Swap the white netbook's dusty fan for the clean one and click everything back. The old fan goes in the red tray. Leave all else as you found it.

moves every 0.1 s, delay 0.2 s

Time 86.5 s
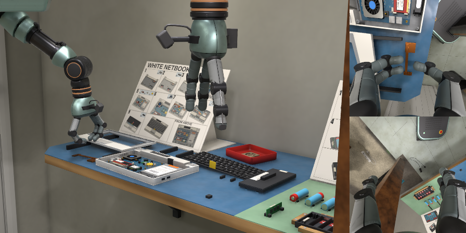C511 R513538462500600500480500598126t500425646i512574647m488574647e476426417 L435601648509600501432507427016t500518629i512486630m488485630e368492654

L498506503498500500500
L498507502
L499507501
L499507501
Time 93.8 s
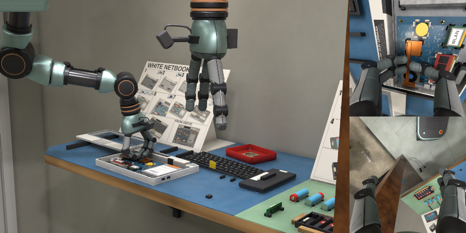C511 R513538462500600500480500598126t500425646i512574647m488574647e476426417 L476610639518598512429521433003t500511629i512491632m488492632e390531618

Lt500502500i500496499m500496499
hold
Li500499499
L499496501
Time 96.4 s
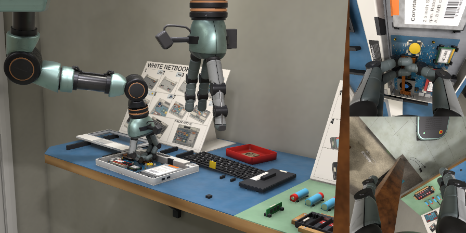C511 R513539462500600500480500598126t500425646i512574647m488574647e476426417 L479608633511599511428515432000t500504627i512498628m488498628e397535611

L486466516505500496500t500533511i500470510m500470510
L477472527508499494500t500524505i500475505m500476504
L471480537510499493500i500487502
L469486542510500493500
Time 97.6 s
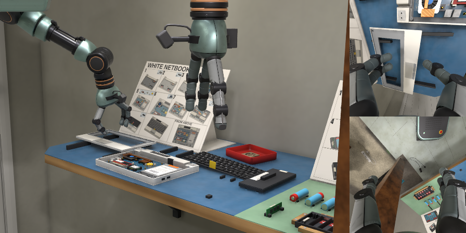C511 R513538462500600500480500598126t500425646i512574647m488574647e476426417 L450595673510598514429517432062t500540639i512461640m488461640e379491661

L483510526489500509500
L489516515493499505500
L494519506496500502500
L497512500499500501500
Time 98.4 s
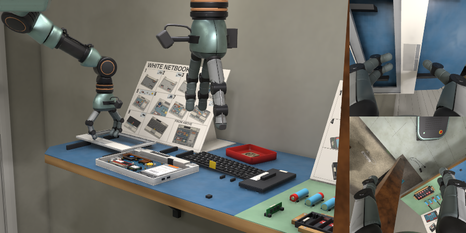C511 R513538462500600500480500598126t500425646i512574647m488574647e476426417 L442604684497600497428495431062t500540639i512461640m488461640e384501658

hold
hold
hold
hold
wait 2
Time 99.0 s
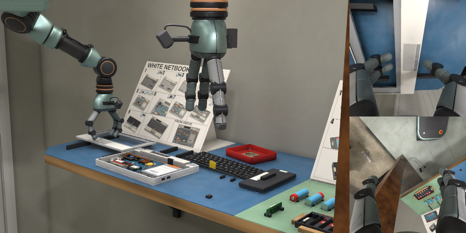C511 R513538462500600500480500598126t500425646i512574647m488574647e476426417 L442604684497600497428496431062t500540639i512461640m488461640e385501657

L499499499
hold
L499498499
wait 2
L499507499
L499513500500501500500
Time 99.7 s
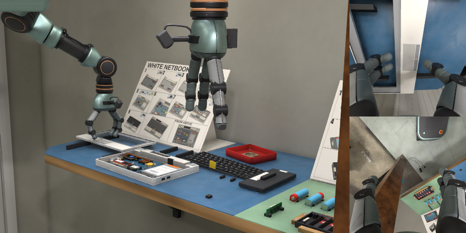C511 R513538462500600500480500598126t500425646i512574647m488574647e476426417 L442603684497600497428496431062t500540639i512461640m488461640e384501658

L499514500
L500511500
L500506500
hold
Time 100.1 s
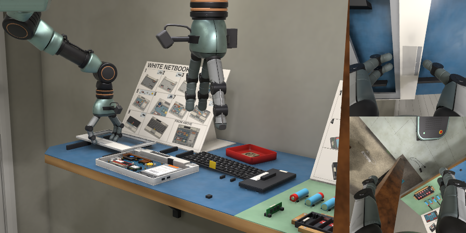C511 R513538462500600500480500598126t500425646i512574647m488574647e476426417 L442609684497600497428495431062t500540639i512461640m488461640e386507654

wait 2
Lt500495496i500508491m500509491
Lt500491494i500503499m500503499
Lt500495498i500502500m500503500
Lt500493499i500503502m500503502
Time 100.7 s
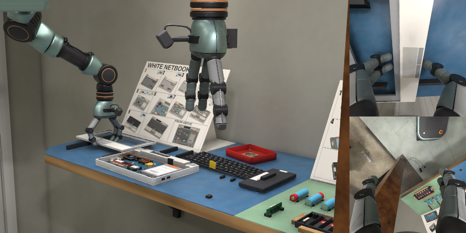C511 R513538462500600500480500598126t500425646i512574647m488574647e476426417 L442610684497600497428496431055t500537637i512465636m488465636e387507653

Lt500492500i500508500m500508500
Li500508499m500508499
L499492499t500492498i500508498m500508498
L499479498501500500500t500492497
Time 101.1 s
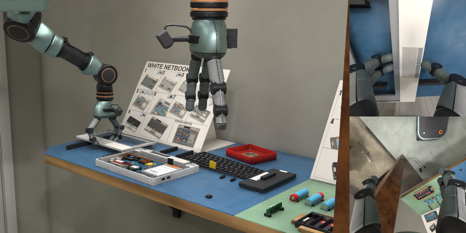C511 R513538462500600500480500598126t500425646i512574647m488574647e476426417 L442610685497600497428496431053t500535636i512465638m488465638e387507653

L502473492502500498500
L505477483504500495500
L508485470507500492500
L512490457510500489500
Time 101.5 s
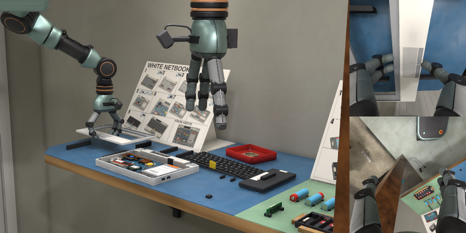C511 R513538462500600500480500598126t500425646i512574647m488574647e476426417 L443602682499600500427499431052t500535636i512466638m488466638e382497659

L514493451512500487500
L516494448512500486500
L517495447511500487500
L517497448508500491500
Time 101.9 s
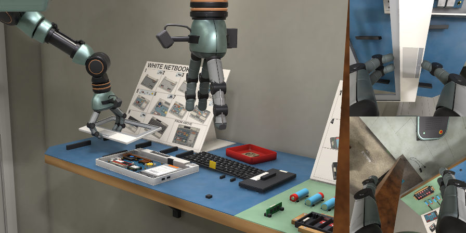C511 R513538462500600500480500598126t500425646i512574647m488574647e476426417 L450598665515598515429522433052t500535636i512466638m488466638e372499652

L519498448
L520500450499500501500
L519503450495500505500
L519505450493500508500
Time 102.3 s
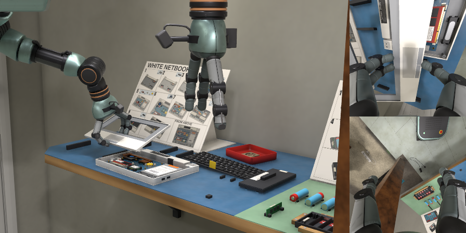C511 R513538462500600500480500598126t500425646i512574647m488574647e476426417 L458597642525594524432535435052t500535636i512466638m488466638e369520623

L518506453492500508500
L516507458493500507500
L511511468495500505500
L505516483497500503500
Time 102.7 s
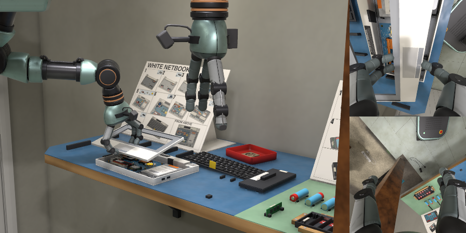C511 R513539462500600500480500598126t500425646i512574647m488574647e476426417 L467600621515598514429521432052t500535636i512466638m488466638e382532598

L500515494
L499507500
Lt500493499i500507498m500507498
hold
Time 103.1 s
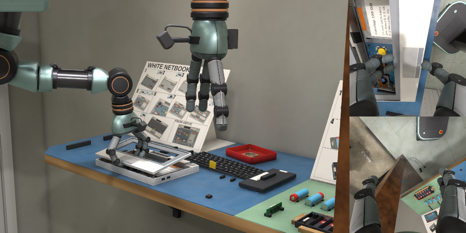C511 R513539462500600500480500598126t500425646i512574647m488574647e476426417 L469606614510599511428515432052t500535636i512466638m488466638e386533593

hold
hold
hold
Lt500491497i500506497m500507497
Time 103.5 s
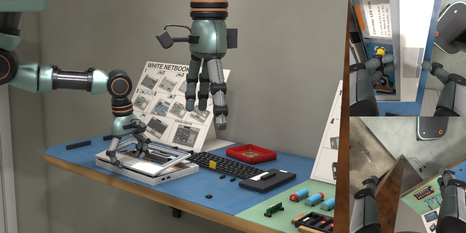C511 R513538462500600500480500598126t500425646i512574647m488574647e476426417 L469606614511599511428515432053t500536636i512466638m488466637e386533593

hold
hold
hold
hold
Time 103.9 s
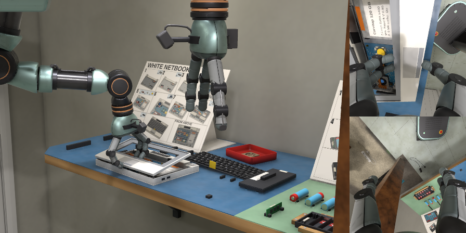C511 R513538462500600500480500598126t500425646i512574647m488574647e476426417 L469606614511599511428515432052t500536636i512466637m488466636e386533593

L499499501
hold
hold
L499500501498500502500
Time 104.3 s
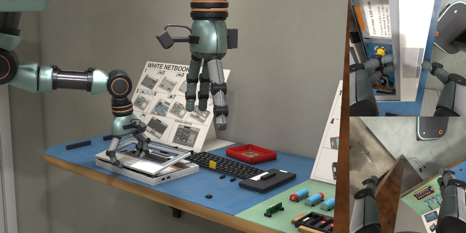C511 R513539462500600500480500598126t500425646i512574647m488574647e476426417 L469606614511599511428515432052t500535636i512466636m488466636e386533593

L500501501496500505500
L500501501495500506500
L500501502495500506500
L500501501495500506500
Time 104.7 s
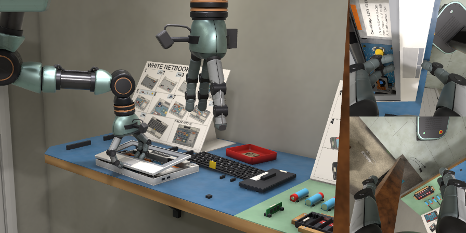C511 R513538462500600500480500598126t500425646i512574647m488574647e476426417 L469607614504600505428506431052t500536636i512466636m488466636e389534597

L500501501495501506500
L499503501497501504500
L499505501498500502500
L499503500
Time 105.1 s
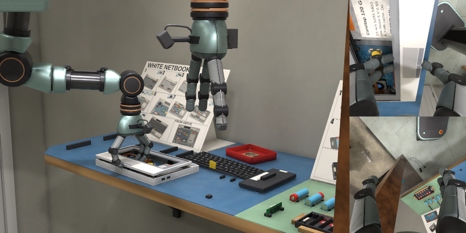C511 R513539462500600500480500598126t500425646i512574647m488574647e476426417 L469608615497600499427497432052t500536636i512466636m488466636e394535600

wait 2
L499500500t500496499i500503499m500504499
Lt500501500i500501500m500501500
Lt500501501i500499502m500499502
Lt500503505i500497505m500497505
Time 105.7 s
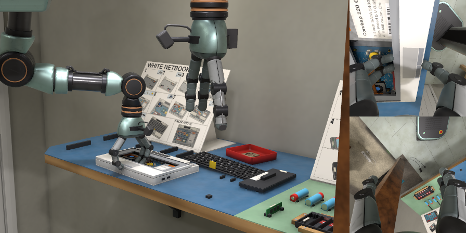C511 R513538462500600500480500598126t500425646i512574647m488574647e476426417 L470609614496600498427496431056t500538636i512465637m488465637e395535601

Lt500503506i500496506m500496506
Lt500505508i500494508m500494508
Lt500504506i500495506m500495506
Li500495504m500496504
Lt500501501i500494503m500495503
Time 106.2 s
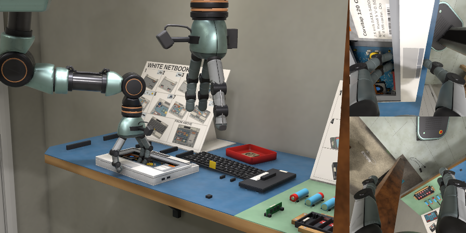C511 R513538462500600500480500598126t500425646i512574647m488574647e476426417 L469608614496600498427496431065t500543645i512461645m488460645e395535601

Lt500501500i500493502m500494502
Li500492501m500494501
Li500492501m500493501
L500496502i500491501
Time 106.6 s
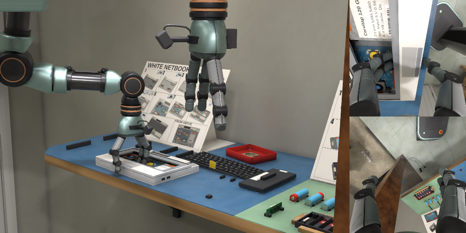C511 R513539461500600500480500598126t500425646i512574647m488574647e476426417 L469608614497600499427497431068t500544646i512460647m488460647e394535600

L500483502i500491501m500492500
L502477504i500498500m500498500
L506483508500500500500i500503499m500502499
L515490515501500499500i500504499
L524496524501499498500
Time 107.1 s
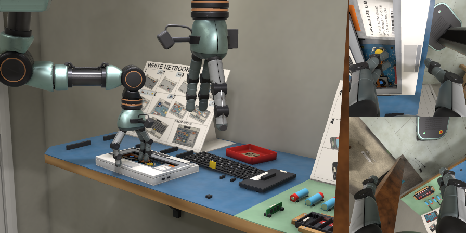C511 R513539462500600500480500598126t500425646i512574647m488574647e476426417 L470602615496600498427496431075t500545646i512452647m488453647e395535603

L525502525501499497500
L518508518
L508511509
L502511504
